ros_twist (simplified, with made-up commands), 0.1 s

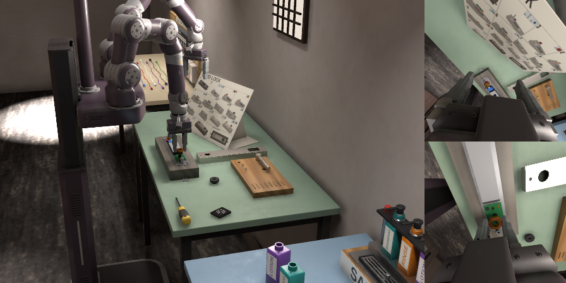R 285 -53 101, 0 -1 -100, 100 -2 0, 30. L 433 290 314, -1 -1 -100, 73 -68 0, 94. Base. Camera -86 -2019 938, 23 90 -38, 97 -25 0

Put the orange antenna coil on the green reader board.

right_twist: {linear: {x: 0.003, y: -0.002, z: -0.006}, angular: {x: -0.02, y: 0.02, z: 0.00}}
right_gripper: {position: 0.000}
left_twist: {linear: {x: 0.000, y: 0.000, z: 0.000}, angular: {x: 0.00, y: 0.00, z: 0.00}}
left_gripper: {position: 0.094}
cmd_vel: {linear: {x: 0.000, y: 0.000}, angular: {z: 0.00}}
